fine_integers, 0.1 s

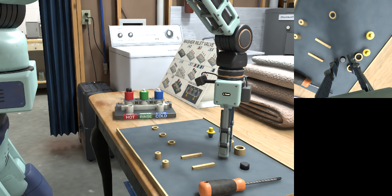R 569 -138 794, -1 0 -100, 65 76 0, 35. Camera 160 -765 1112, 28 93 -25, 96 -29 0
56889,-13798,79357,-10953,-29379,-23,3540

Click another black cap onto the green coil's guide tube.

56921,-13771,79353,-10958,-29386,-25,1339
